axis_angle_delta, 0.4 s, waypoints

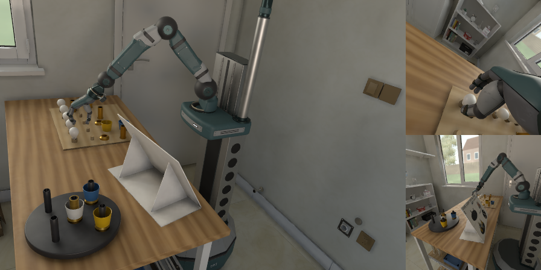R 621 -162 139, 0 0 -100, 95 -31 0, 42, tips 15 18 124, 21 76 126, 4 75 125. Base. Camera 869 1206 796, -51 -74 -44, -85 50 14

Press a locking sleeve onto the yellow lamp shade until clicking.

position: -4.0 -15.0 -0.6; rotation: -0.02 0.02 -1.00 14.4; gripper: 4.2; thumb: 0.0 0.0 0.0; middle: 0.0 0.1 0.0
base: 0.0 0.0 0.0
